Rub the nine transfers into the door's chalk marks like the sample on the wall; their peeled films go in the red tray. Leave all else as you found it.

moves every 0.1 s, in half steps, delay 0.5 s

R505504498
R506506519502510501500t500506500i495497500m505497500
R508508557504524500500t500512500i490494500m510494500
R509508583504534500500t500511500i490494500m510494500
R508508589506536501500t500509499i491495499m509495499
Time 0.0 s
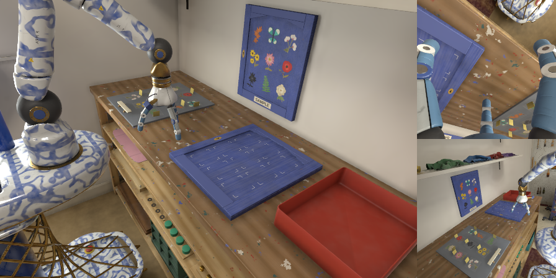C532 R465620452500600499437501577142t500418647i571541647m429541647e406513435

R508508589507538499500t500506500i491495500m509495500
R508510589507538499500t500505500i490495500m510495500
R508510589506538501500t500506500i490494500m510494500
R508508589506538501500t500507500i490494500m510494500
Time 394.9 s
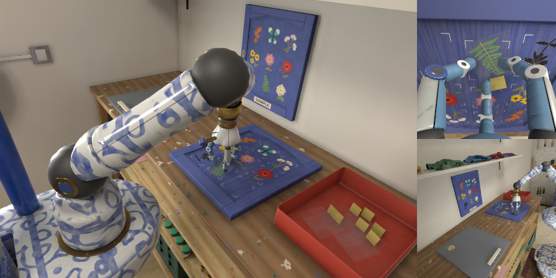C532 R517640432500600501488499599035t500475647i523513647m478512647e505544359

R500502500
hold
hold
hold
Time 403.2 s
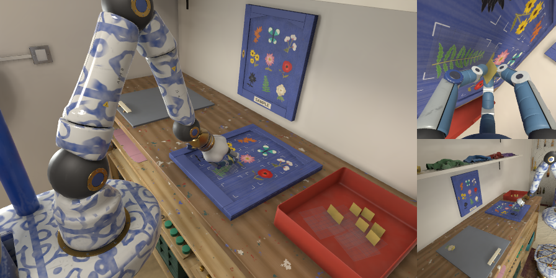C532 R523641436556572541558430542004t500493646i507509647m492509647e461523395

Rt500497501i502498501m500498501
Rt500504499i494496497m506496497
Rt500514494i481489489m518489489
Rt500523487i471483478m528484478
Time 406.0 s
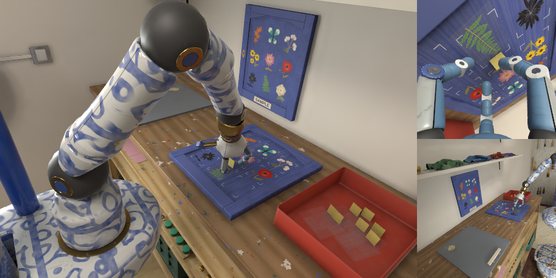C532 R522639428510593536543463583044t500470647i525515646m474515646e488528351

R498510504504476530500
R497512505503476529500
R495510509502476526500
R494508511500478521500
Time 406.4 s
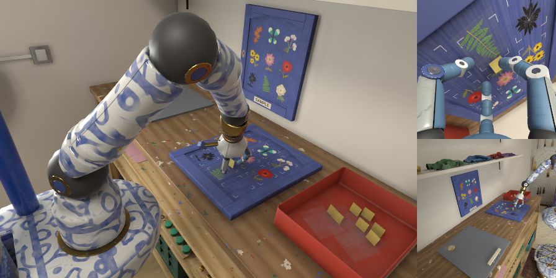C532 R521640428499593537536466587044t500470647i525515646m474515646e496536344

R495508513501480519500
R495508513498480517500
R491506516492478502500
R489506517485476485500
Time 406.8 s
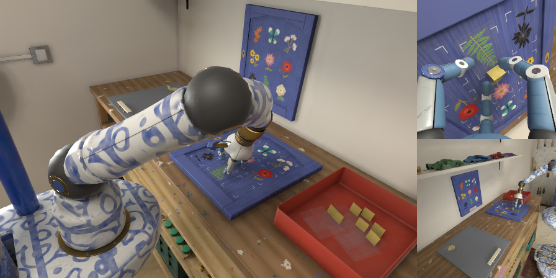C532 R520641429474589536527471592044t500470647i525515646m474515646e507551340

R492504511484480475500
R497506505486486472500
R498506504487490470500
R496508503487490470500
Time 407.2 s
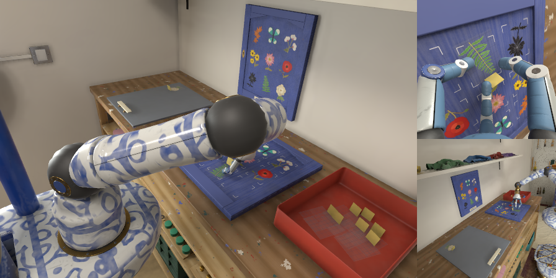C532 R518642431457585530516475595044t500470647i525515646m474515646e512559345

R496508503486492472500
R495508502486494472500
R494508503487494470500
R495508502488494473500
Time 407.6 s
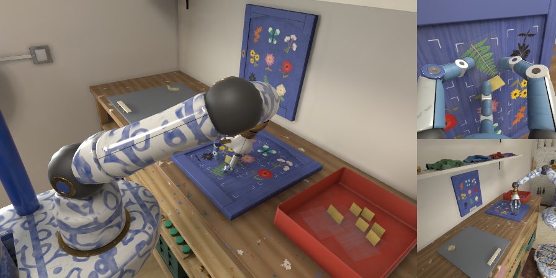C532 R518643432470594516500483599044t500470647i525515646m474515646e509550354

R497506501492496482500
hold
hold
hold
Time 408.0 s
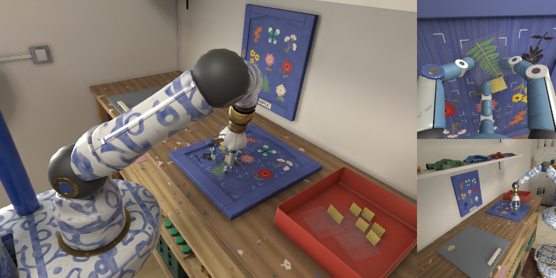C532 R517644433489599505492494599044t500470647i525515646m474515646e503542363

R500486500t500503500i498499500m502499500
R500472500t500508500i496497500m507496500
R498466499t500505500m508495500
R500468500t500505500i496497500m504498500e487486486
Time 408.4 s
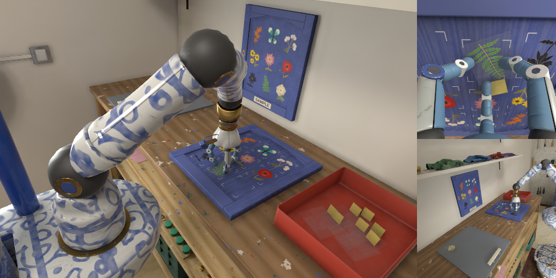C532 R517645433500600500489500599044t500470647i525515646m474515646e500539367

R500466500t500504500i496498500m504498500e487486486
R501468498i496498500
R500482500t500507497i491495496m510494496
Rt500501500i498499500m501499500
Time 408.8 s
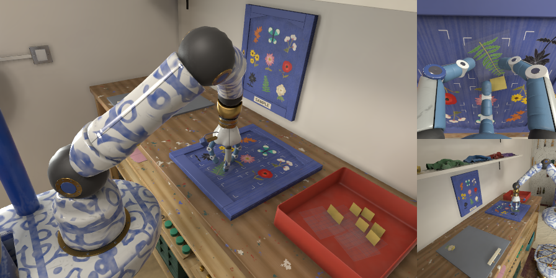C532 R517640433500600500489500599034t500476647i523513647m479512647e498537365

hold
hold
hold
R498504499499502502500
